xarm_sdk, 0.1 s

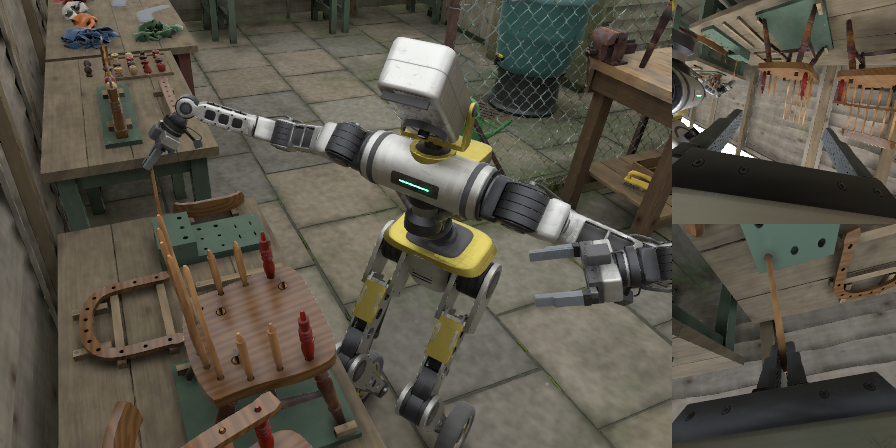R 237 -793 292, 55 -33 -76, 52 86 0, 9. L 254 328 474, 38 -86 -34, 91 41 0, 110. Base. Camera 1049 451 1089, -67 -47 -58, -59 81 3
right.set_servo_cartesian([237.5, -792.6, 291.7, -180.0, 40.3, 148.9])
right.set_gripper_position(69)
left.set_servo_cartesian([253.6, 328.0, 473.7, 179.7, 70.1, 113.8])
left.set_gripper_position(850)
base.move(0.0, 0.0, 0.0)

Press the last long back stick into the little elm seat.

right.set_servo_cartesian([237.3, -792.6, 291.6, -180.0, 40.3, 148.9])
right.set_gripper_position(0)
